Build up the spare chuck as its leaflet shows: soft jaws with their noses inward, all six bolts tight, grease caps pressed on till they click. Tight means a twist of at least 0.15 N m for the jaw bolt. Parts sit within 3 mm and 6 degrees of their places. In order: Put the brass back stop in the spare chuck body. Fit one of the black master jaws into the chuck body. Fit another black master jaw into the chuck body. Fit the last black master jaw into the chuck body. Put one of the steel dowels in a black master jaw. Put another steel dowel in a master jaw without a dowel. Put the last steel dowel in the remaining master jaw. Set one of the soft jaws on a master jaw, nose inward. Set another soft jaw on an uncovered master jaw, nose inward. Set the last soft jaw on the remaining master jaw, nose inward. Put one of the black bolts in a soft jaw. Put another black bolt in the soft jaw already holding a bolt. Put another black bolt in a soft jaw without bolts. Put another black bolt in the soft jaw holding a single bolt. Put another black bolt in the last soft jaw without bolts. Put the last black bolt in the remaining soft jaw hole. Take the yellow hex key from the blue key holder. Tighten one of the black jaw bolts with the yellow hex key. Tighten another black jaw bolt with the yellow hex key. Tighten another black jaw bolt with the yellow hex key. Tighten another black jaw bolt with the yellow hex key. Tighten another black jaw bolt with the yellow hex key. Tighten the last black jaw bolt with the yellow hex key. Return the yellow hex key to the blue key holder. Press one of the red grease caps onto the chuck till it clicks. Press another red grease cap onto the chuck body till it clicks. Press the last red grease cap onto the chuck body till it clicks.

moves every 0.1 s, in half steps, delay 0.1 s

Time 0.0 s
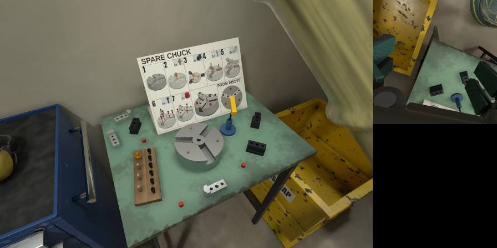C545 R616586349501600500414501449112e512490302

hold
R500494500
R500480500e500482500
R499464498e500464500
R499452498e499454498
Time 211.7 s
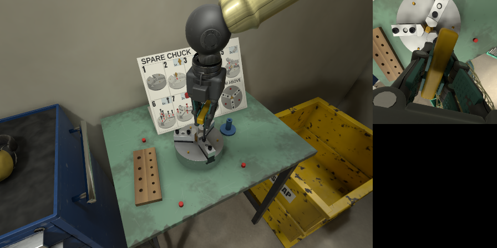C545 R509593346501600501587499451016e614476337

R493500503500614500500
R494500505498614501500
R495498504499612503500e455450461
R498498505501614502500
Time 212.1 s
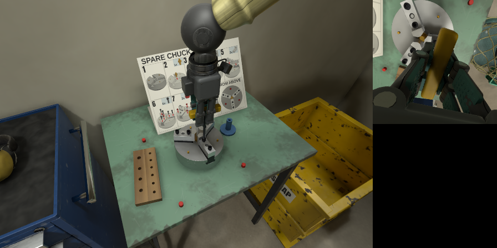C545 R508593347503600499520499402016e604466330

R499500507500614500500e450452455
R501500506500614500500
R503500505501612502500
R504500505501612502500e441454444
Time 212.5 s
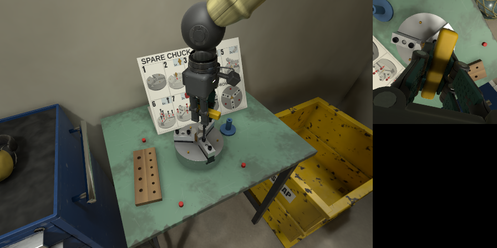C545 R508593348502600498439500420016e593456320

R506500504500614500500
R508500503500614500500e434462440
R509500500500612500500
R508500498500612500500
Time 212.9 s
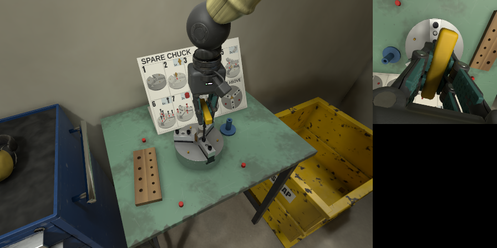C545 R510593349500600497400500494016e580446308

R507500497499614498500e422474437
R506500495499614498500e420480438
R506500495499612498500e419484436
R506500493499612498500e418490437
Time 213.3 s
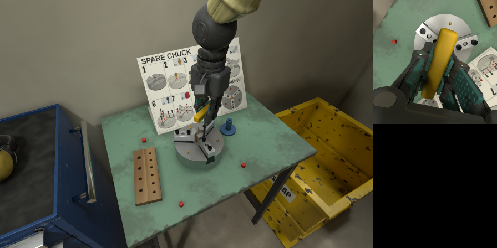C545 R511593348498600498430500572016e565441295

R505500491499612498500e414496434
R502502490499612498500e412500435
R501496493501576497500e438502452
R501486497501522497500
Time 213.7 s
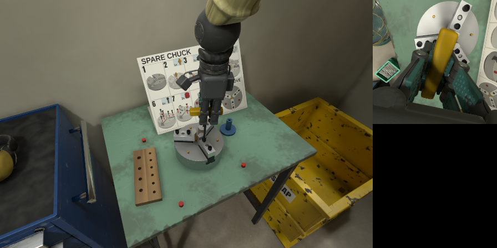C545 R512593347498600500505500600016e548439282

R499484503499462498500
R499490507500414500500
R497498508500390500500
R496500506500386500500
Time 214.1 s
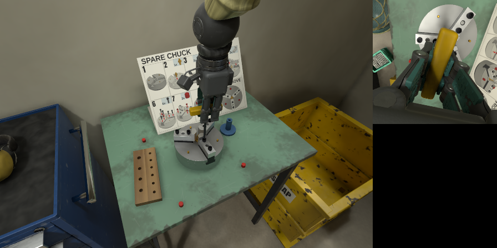C545 R512591348498600500468500595016e551439283

R493498503499384498500e585512568
R493498503500384500500
R493500503500384500500
R492500502500384500500e576528564
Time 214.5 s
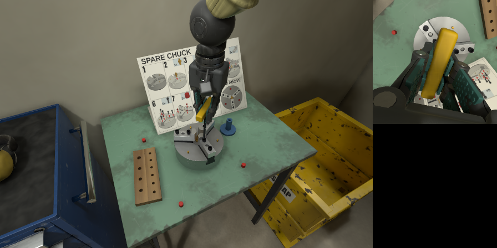C545 R510591349499600498407500536016e569441297

R492498497500384500500e574534565
R494498496500386500500e572538564
R494498496502386499500e569542563
R494500496502384499500
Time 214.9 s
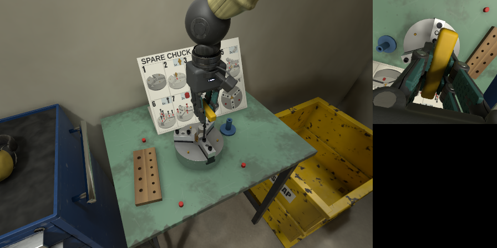C545 R509591348501600498413500451016e585448310

R495500494500384500500
R497500493500384500500e559552554
R498500492502384499500e555554552
R501500493502384499500e552554549
